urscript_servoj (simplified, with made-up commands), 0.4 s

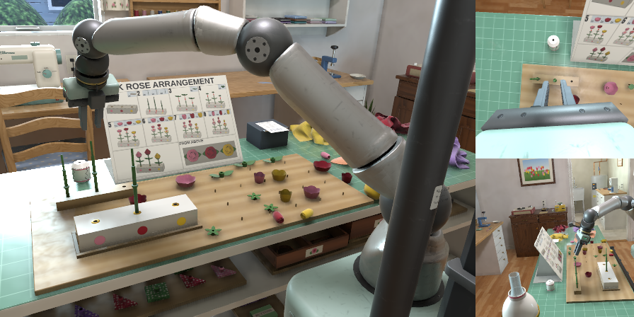R joints -42 44 3 53 -17 64 40, 603 464 226, 40 6 -91, 16 -99 0, 23. Torso joints 441. Camera -359 564 526, 82 -43 -39, -45 -89 3
servoj([-0.7383, 0.7696, 0.0458, 0.9271, -0.2977, 1.1144, 0.6921])
rq_move(203)
set_torso([0.441])

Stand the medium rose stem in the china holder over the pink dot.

servoj([-0.7341, 0.7946, 0.0419, 0.9420, -0.3072, 1.0504, 0.6900])
